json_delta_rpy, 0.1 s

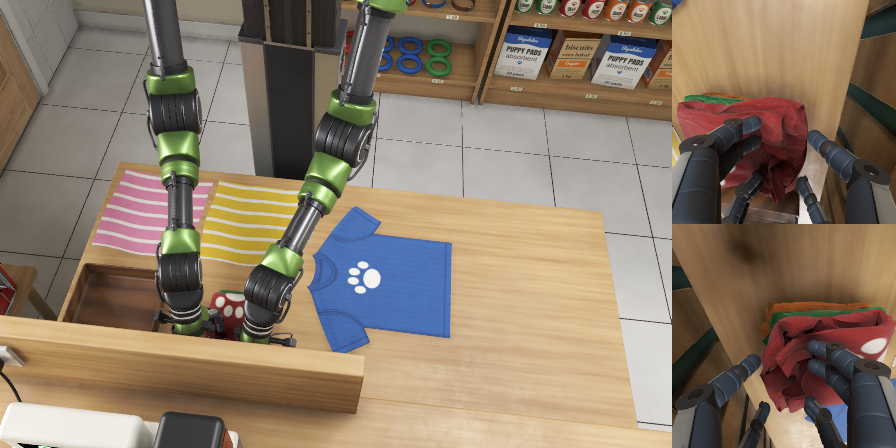R 584 -46 73, -13 18 -97, -99 0 13, 51, tips 0 -35 145, 12 33 146, -12 33 147. L 587 46 74, -13 -17 -98, 99 -5 -12, 50, tips 0 34 146, 12 -33 147, -12 -33 147. Base. Camera 1077 272 1356, -55 -6 -83, -17 99 4

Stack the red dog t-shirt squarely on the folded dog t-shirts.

{"right": {"grip": 0.46, "thumb": {"thumb_x": 0.0, "thumb_y": -1.3, "thumb_z": 0.0}, "index": {"index_x": 0.0, "index_y": 1.3, "index_z": 0.0}}, "left": {"position": {"x": 0.3, "y": 0.1, "z": 0.6}, "rotation": {"roll": -0.2, "pitch": -0.2, "yaw": 0.1}, "grip": 0.45, "thumb": {"thumb_x": 0.0, "thumb_y": 1.9, "thumb_z": 0.0}, "index": {"index_x": 0.0, "index_y": -1.6, "index_z": 0.0}, "middle": {"middle_x": 0.0, "middle_y": -1.8, "middle_z": 0.0}}}
